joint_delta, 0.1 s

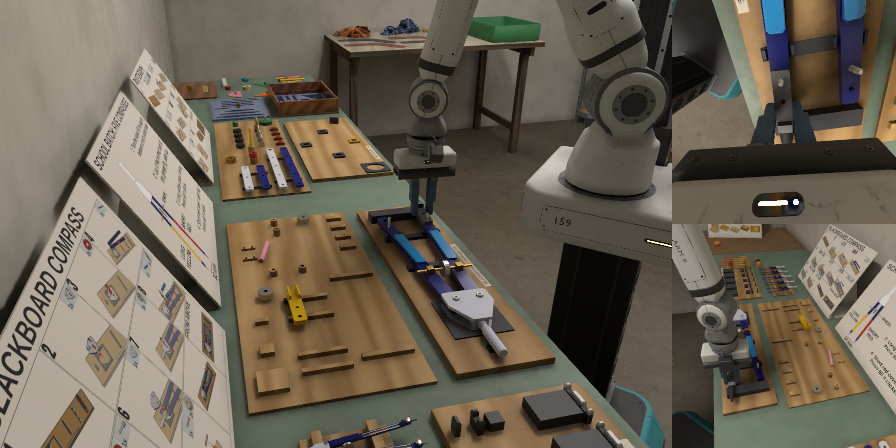R joints 65 26 140 -1 13 73, 198 -303 38, 0 0 -100, 67 -74 0, 19. Torso joints 505. Base. Camera 1147 132 511, -74 -50 -44, -55 83 -1

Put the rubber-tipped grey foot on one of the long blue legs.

R500503500500497500510 B500500500
